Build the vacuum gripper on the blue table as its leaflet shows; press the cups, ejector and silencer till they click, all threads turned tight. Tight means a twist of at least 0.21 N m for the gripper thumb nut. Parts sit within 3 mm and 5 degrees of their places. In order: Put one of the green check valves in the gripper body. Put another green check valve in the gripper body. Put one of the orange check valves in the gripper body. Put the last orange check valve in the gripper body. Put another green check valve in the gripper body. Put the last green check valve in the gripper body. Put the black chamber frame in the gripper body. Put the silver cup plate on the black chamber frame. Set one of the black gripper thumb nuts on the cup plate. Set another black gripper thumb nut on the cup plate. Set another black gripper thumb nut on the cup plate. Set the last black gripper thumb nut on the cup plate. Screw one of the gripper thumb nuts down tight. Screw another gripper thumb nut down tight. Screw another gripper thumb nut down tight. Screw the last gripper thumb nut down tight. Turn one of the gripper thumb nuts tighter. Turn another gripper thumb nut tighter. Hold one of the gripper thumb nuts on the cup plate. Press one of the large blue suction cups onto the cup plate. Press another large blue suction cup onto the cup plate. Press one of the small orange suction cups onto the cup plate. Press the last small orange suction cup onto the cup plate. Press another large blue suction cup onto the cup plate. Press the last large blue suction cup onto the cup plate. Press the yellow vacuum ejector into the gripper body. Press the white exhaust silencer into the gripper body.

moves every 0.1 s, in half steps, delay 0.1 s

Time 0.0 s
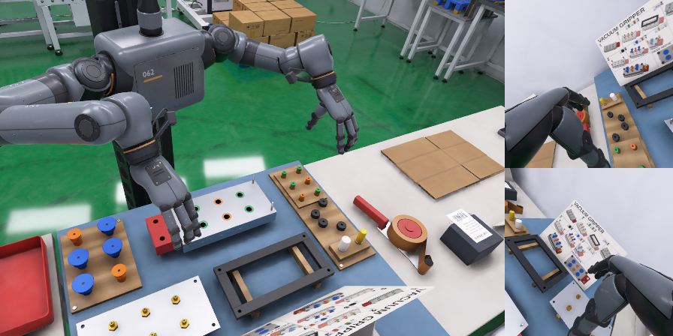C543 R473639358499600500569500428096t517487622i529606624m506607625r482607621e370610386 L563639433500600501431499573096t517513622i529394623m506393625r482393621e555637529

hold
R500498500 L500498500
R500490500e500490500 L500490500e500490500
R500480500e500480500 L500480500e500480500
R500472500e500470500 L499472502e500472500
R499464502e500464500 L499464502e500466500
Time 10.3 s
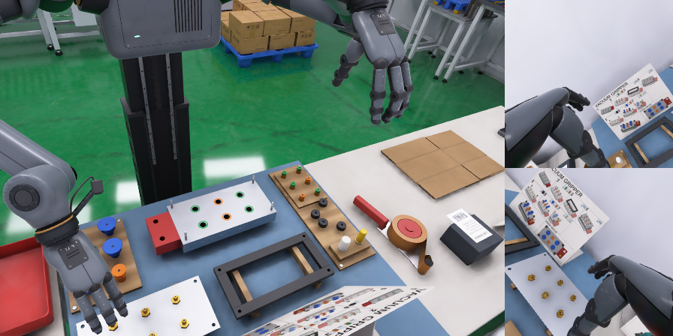C543 R443657326500600500567500425096t517487622i529606623m506607625r482607621e356572385 L553575378500600501454499589096t517513622i529394623m506393625r482393621e572572473

Lr501513502
Lr504545493
Lr505561469
Lr504550451
Lr501524454
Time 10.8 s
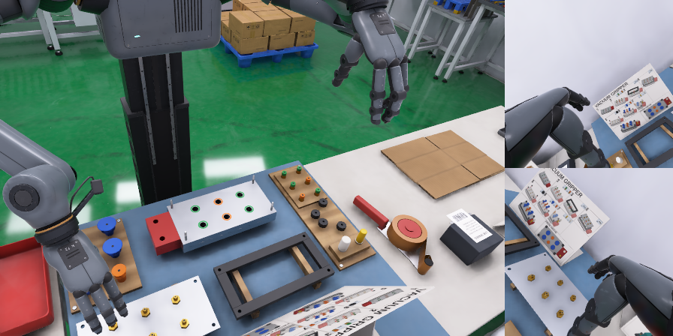C543 R443657326500600500567500426096t517487622i529606623m506607625r482607621e356572385 L553575378500600501454499589096t517513622i529394623m506393625r487447605e572572473

Lr500506474
hold
Lt500499500i500501500m500501500r500500496
L505512503t500494502i499506501m500507500r500500498
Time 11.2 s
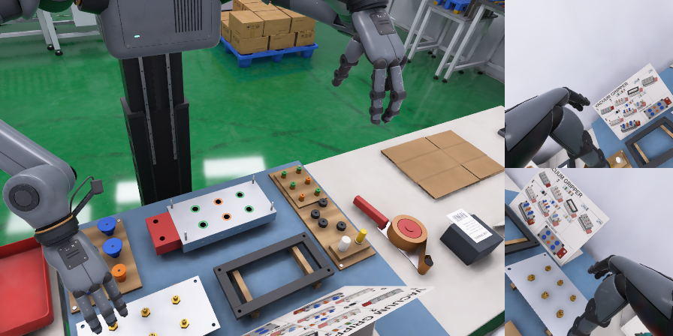C543 R443657326500600500567500426096t517487622i529606623m506607625r482607621e356572385 L553575378500600501454499589096t517513622i529394623m506393625r487460568e572572473

L511528505500502500500t500488502i499511501m500512500
L522558511500504500500t500486502i499514501m500512500
L532590520500508500500t500489500i499513500m500512500
L539612527500510500500t500491499i499512500m500512500
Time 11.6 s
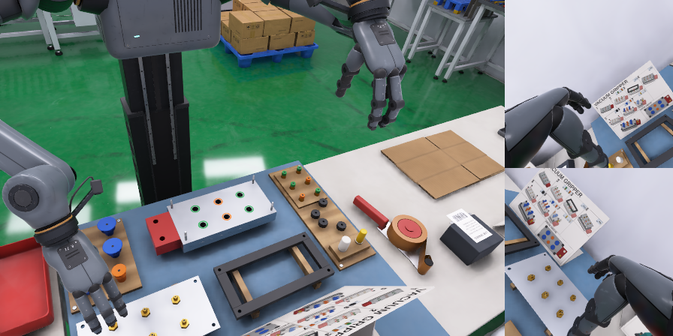C543 R443657326500600500567500426096t517487622i529606623m506607625r482607621e356572386 L556584379500600501456499590077t517500624i528407625m506405625r487460567e572577481

L541620534500510500500t500491499i499511500m500512500
L536622539500510500500t500488500i499512500m500512500
L528622546500510500500t500487500i499512500m500512500
L523622552498510500500t500489500i499512500m500512500
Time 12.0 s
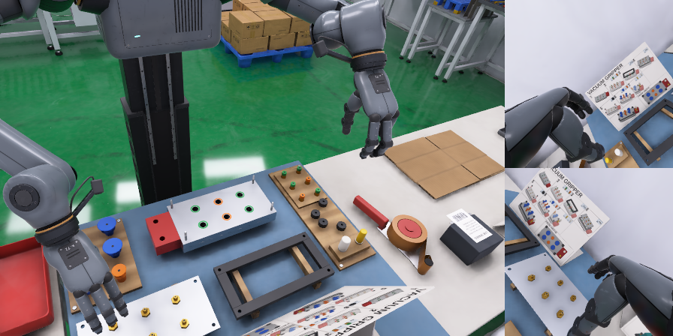C543 R443657326500600500567500426096t517487622i529606623m506607625r482607621e356572385 L565610387500600501463499593051t517489624i526422625m506420625r487460567e569585499

L519618558498510500500t500490500i499511500m500512500
L511616566500510500500t500491500i499506500m500505500
L503614575500512498500t500492500i500504500m500505500
L496608581500512498500t500495499i500505499m500504499r500500499
